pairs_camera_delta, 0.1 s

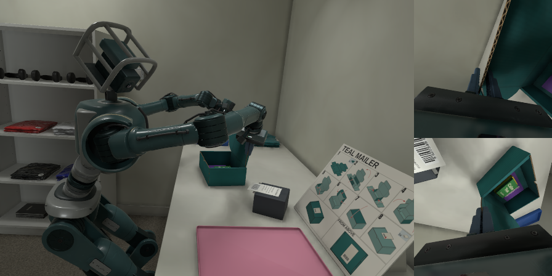R 171 56 1127, -2 72 70, -92 -29 27, 2. L 159 -83 1319, 82 45 35, -51 85 10, 15. Base. Camera 502, 7 -97 -25

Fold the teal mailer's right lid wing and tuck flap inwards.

R: position x=+0 y=-3 z=+2 rotation rx=-1.7 ry=+3.7 rz=+3.2 grip=-2 | L: position x=+2 y=+8 z=+3 rotation rx=+2.2 ry=+2.3 rz=-8.2 grip=-3 | base forward=+0 left=+0 turn_left=+0.0
